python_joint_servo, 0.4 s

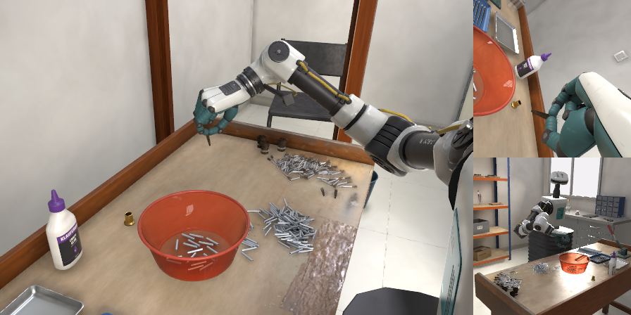R joints 37 58 91 97 -75 -60, 564 -413 209, 42 13 -90, 42 85 32, 0, tips 18 37 106, 19 52 108, 6 44 68, -10 42 60, -21 40 55. Torso joints 241. Camera 179 319 600, 34 -81 -48, -92 -40 3
arm.servo_j([0.652, 1.012, 1.597, 1.685, -1.312, -1.041])
arm.gripper.move(0.000)
arm.move_thumb(0.018, 0.037, 0.106)
arm.move_index(0.019, 0.052, 0.108)
arm.move_middle(0.006, 0.044, 0.068)
arm.move_ring(-0.010, 0.042, 0.060)
arm.move_little(-0.021, 0.040, 0.055)
torso.move(0.241)

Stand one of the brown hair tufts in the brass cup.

arm.servo_j([0.652, 1.092, 1.651, 1.752, -1.265, -1.019])
arm.move_thumb(0.018, 0.040, 0.105)
arm.move_index(0.019, 0.050, 0.107)
arm.move_little(-0.021, 0.041, 0.055)
torso.move(0.198)
